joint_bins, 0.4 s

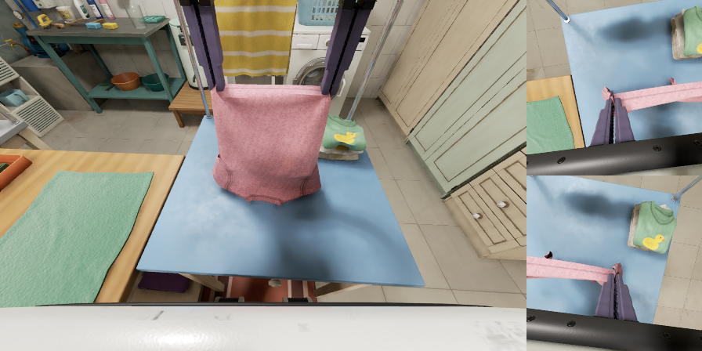R joints 124 26 -94 83 -65 102 61, 472 -121 1076, 8 0 -100, -4 -100 0, 3. L joints 123 20 -94 77 -65 101 56, 482 88 1077, 8 -1 -100, -4 -100 0, 4. Torso joints 266. Base. Head 0 52. Camera 144 0 1228, 62 0 -79, 0 -100 0

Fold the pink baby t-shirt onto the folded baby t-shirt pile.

116 126 122 135 110 107 131 0 117 138 121 142 110 109 126 12 128 128 128 128 128 128
